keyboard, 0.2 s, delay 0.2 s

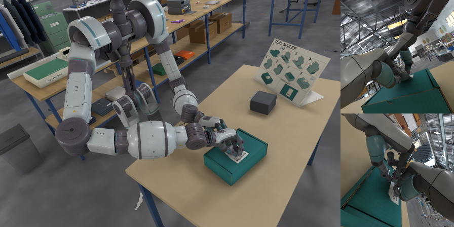R 166 771 679, 42 89 -15, 77 -27 58, 0, tips 21 51 152, 30 65 155, 6 63 154. L 139 757 727, 51 64 -57, -52 76 39, 0, tips 22 -50 152, 25 -65 155, 9 -56 79. Base. Camera 1673, -10 60 80, 99 17 0

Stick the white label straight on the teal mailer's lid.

R> f6 thumb 1 5 -2 index 0 -3 -2 middle 0 -2 -1
